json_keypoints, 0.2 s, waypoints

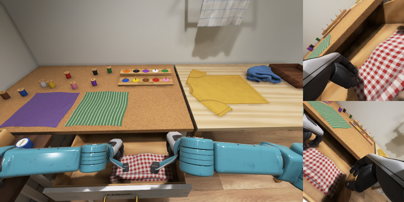R 445 -72 802, 0 0 -100, 100 4 0, 26, tips 15 26 124, 21 67 125, 4 67 125. L 481 139 704, -3 -1 -100, -100 5 3, 14, tips 15 -33 125, 21 -62 125, 4 -61 125. Base. Head 0 40. Camera 201 0 1259, 76 0 -64, 0 -100 0
{"right": {"points": [444.6, -72.4, 922.1, 421.6, -73.1, 802.1, 467.5, -71.2, 802.1], "thumb": [15.2, 26.3, 124.4], "index": [21.3, 67.0, 125.0], "middle": [3.8, 67.4, 125.3]}, "left": {"points": [485.2, 139.6, 823.5, 464.2, 139.8, 704.1, 497.9, 138.1, 703.0], "thumb": [14.9, -32.9, 124.8], "index": [20.8, -62.1, 125.4], "middle": [4.0, -61.3, 125.2]}, "base": [0.0, 0.0, 0.000], "head": [0.000, 0.701]}

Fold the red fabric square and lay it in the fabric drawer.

{"right": {"points": [445.1, -72.4, 922.1, 421.7, -73.0, 802.2, 467.6, -71.1, 802.0], "thumb": [15.1, 26.5, 124.4], "index": [21.4, 66.9, 125.0], "middle": [3.8, 67.2, 125.2]}, "left": {"points": [484.8, 139.7, 821.9, 467.8, 139.9, 702.5, 492.4, 138.7, 701.5], "thumb": [15.9, -43.9, 121.8], "index": [20.7, -55.1, 123.4], "middle": [4.0, -58.3, 124.2]}, "base": [-0.4, -0.4, 0.000]}
